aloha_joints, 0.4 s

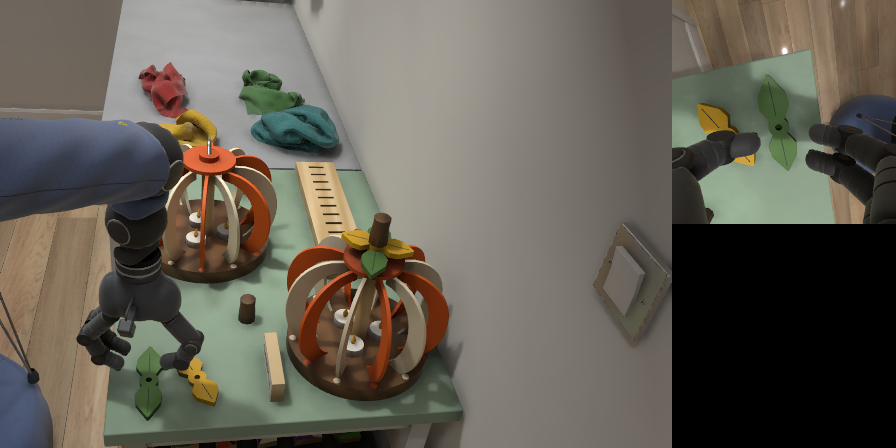R joints 103 68 -125 126 -68 -10 -21, 534 -426 43, 1 1 -100, -97 26 -1, 48, tips 0 -36 160, 15 34 160, -15 34 160. Torso joints 691. Base. Camera 580 -1170 830, 23 79 -57, 97 -19 13
[1.794, 1.195, -2.190, 2.201, -1.180, -0.178, -0.366, 0.31, 0.000, -0.036, 0.160, 0.015, 0.034, 0.160, -0.015, 0.034, 0.160, 0.691, 0.000, 0.000, 0.000]

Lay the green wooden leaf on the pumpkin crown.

[1.681, 1.194, -2.136, 2.164, -1.150, -0.227, -0.403, 0.31, 0.000, -0.036, 0.160, 0.015, 0.035, 0.160, -0.015, 0.034, 0.160, 0.696, 0.000, 0.000, 0.000]
